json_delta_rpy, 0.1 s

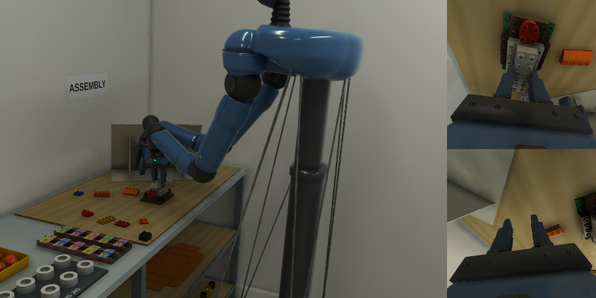R 648 -140 86, 24 3 -97, -91 34 -22, 37. L 503 -62 85, 0 -21 -98, 100 -1 0, 30. Base. Camera -324 1533 690, 32 -92 -25, -94 -34 6

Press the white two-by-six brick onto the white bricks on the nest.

{"left": {"position": {"x": -0.2, "y": 0.1, "z": -1.2}, "grip": 0.00}}
